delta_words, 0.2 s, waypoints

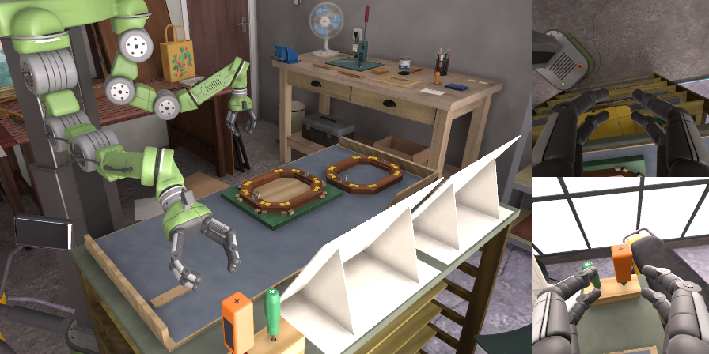R -105 520 627, 50 51 -70, -83 4 -56, 62, tips 19 -40 147, 18 39 146, -18 39 146, -18 -38 146. L -111 648 1658, 0 100 0, 88 0 47, 32, tips 19 24 146, 18 -24 147, -18 -24 147, -18 24 147. Base. Camera 1633, -1 46 89, 100 2 0

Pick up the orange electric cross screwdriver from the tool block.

R down 1 near 18 tipnear 3 ccw 2 close 1t500500500i500500500m500500500r500500500 L right 0 close 1i500500499m500500500r500501500 B500500500
